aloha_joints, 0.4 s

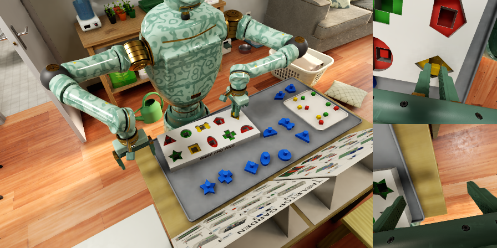R joints 151 73 -146 116 -110 91 -172, 440 -399 122, 0 0 -100, 1 -100 0, 110. L joints 94 31 -95 126 112 -105 34, 381 88 59, -1 0 -100, -100 9 1, 16. Torso joints 218. Base. Camera 959 -399 789, -63 26 -73, 46 88 -9
[1.646, 0.543, -1.650, 2.203, 1.949, -1.836, 0.586, 0.14, 2.632, 1.283, -2.543, 2.018, -1.924, 1.587, -3.009, 1.00, 0.218, 0.000, 0.000, 0.000]

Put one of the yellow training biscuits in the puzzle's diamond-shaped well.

[1.606, 0.544, -1.663, 2.194, 1.888, -1.821, 0.581, 0.13, 2.632, 1.283, -2.543, 2.018, -1.924, 1.587, -3.009, 1.00, 0.218, 0.000, 0.000, 0.000]
